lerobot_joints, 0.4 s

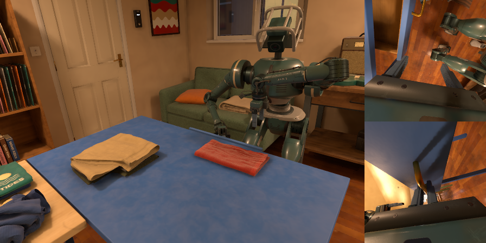R joints -14 51 -38 115 -128 -18 -109, 380 -139 691, 78 63 -5, -7 0 -100, 10. L joints 111 20 -104 114 110 -77 0, 340 25 849, -7 0 -100, -100 -2 7, 84. Torso joints 244. Base. Camera 1421 423 1311, -71 -59 -37, -62 78 -6
{"right_j1.pos": -13.6, "right_j2.pos": 50.9, "right_j3.pos": -37.6, "right_j4.pos": 115.0, "right_j5.pos": -128.3, "right_j6.pos": -17.5, "right_j7.pos": -109.2, "right_grip.pos": 9, "left_j1.pos": 111.0, "left_j2.pos": 20.1, "left_j3.pos": -103.8, "left_j4.pos": 113.6, "left_j5.pos": 109.8, "left_j6.pos": -77.0, "left_j7.pos": -0.3, "left_grip.pos": 76, "t1.pos": 243.6, "forward.pos": 0.0, "left.pos": 0.0, "turn_left.pos": 0.0}

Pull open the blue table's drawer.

{"right_j1.pos": -21.3, "right_j2.pos": 52.7, "right_j3.pos": -36.4, "right_j4.pos": 118.9, "right_j5.pos": -128.8, "right_j6.pos": -21.1, "right_j7.pos": -112.6, "right_grip.pos": 0, "left_j1.pos": 111.1, "left_j2.pos": 20.1, "left_j3.pos": -103.8, "left_j4.pos": 113.7, "left_j5.pos": 109.8, "left_j6.pos": -77.0, "left_j7.pos": -0.1, "left_grip.pos": 76, "t1.pos": 243.8, "forward.pos": 0.1, "left.pos": 0.0, "turn_left.pos": 0.0}
